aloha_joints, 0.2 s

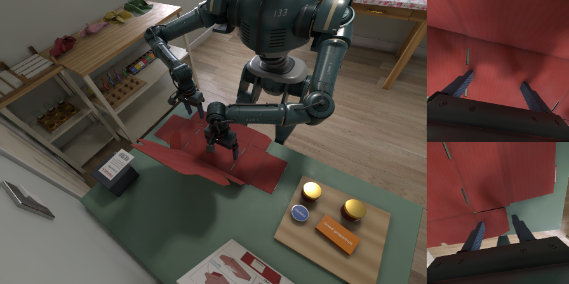R joints 71 51 -84 117 77 -84 65, 390 -181 24, 1 6 -100, 1 -100 -6, 59. L joints 68 14 -74 78 67 -95 60, 499 32 15, 0 0 -100, -1 -100 0, 103. Torso joints 391. Base. Camera 856 338 704, -43 -42 -80, -55 82 -14
[1.184, 0.237, -1.300, 1.354, 1.170, -1.652, 1.042, 0.94, 1.239, 0.894, -1.468, 2.042, 1.337, -1.469, 1.133, 0.54, 0.391, 0.000, 0.000, 0.000]

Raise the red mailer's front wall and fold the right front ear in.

[1.163, 0.233, -1.309, 1.331, 1.159, -1.621, 1.028, 0.94, 1.212, 0.886, -1.481, 2.019, 1.311, -1.445, 1.121, 0.54, 0.390, 0.000, 0.000, 0.000]
